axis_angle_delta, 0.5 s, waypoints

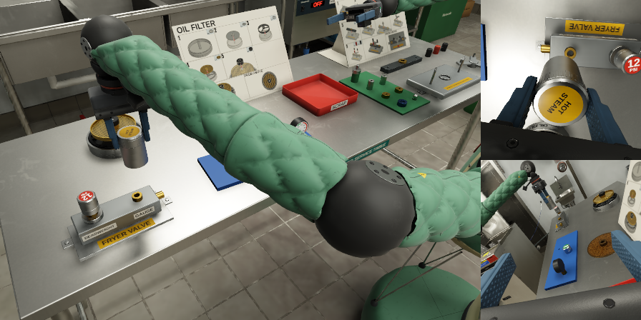R 656 -127 280, 27 96 -7, 91 -28 -31, 110. L 773 669 212, -1 -1 -100, 49 87 -1, 54. Base. Camera 221 1031 657, 46 -63 -63, -80 -59 1

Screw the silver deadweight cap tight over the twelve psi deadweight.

right position: 0.0 0.0 0.0; rotation: 0.81 -0.58 0.10 0.1
left position: 3.0 10.6 0.0; rotation: 0.03 -0.02 1.00 17.2; gripper: 4.4
